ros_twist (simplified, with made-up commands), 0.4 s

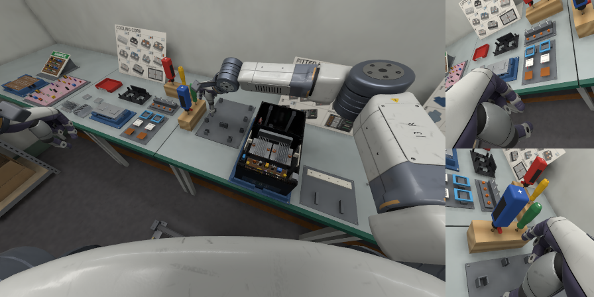R 645 72 196, 5 15 -99, 86 50 12, 62, tips 15 -5 124, 15 101 125, 6 43 75, -10 40 66, -21 39 59. L 390 431 278, 0 0 -100, -100 -9 0, 8, tips 15 -30 124, 16 -64 125, 6 -43 74, -10 -40 66, -22 -39 59. Base. Head 0 54. Camera 123 1 610, 58 0 -81, 0 -100 0

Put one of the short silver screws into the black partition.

right_twist: {linear: {x: 0.039, y: -0.207, z: -0.024}, angular: {x: -0.17, y: -0.06, z: 0.13}}
right_gripper: {position: 0.032}
right_thumb: {thumb_x: 0.003, thumb_y: 0.033, thumb_z: -0.043}
right_index: {index_x: 0.002, index_y: -0.038, index_z: -0.034}
right_middle: {middle_x: 0.000, middle_y: 0.000, middle_z: 0.000}
right_ring: {ring_x: 0.000, ring_y: 0.000, ring_z: 0.000}
right_little: {little_x: 0.000, little_y: 0.000, little_z: 0.000}
left_twist: {linear: {x: 0.000, y: 0.000, z: 0.000}, angular: {x: 0.00, y: 0.00, z: 0.00}}
left_gripper: {position: 0.008}
left_thumb: {thumb_x: 0.000, thumb_y: 0.000, thumb_z: 0.000}
left_index: {index_x: 0.000, index_y: 0.000, index_z: 0.000}
left_middle: {middle_x: 0.000, middle_y: 0.000, middle_z: 0.000}
left_ring: {ring_x: 0.000, ring_y: 0.000, ring_z: 0.000}
left_little: {little_x: 0.000, little_y: 0.000, little_z: 0.000}
cmd_vel: {linear: {x: 0.000, y: 0.000}, angular: {z: 0.000}}
head: {pan: 0.00, tilt: 0.00}
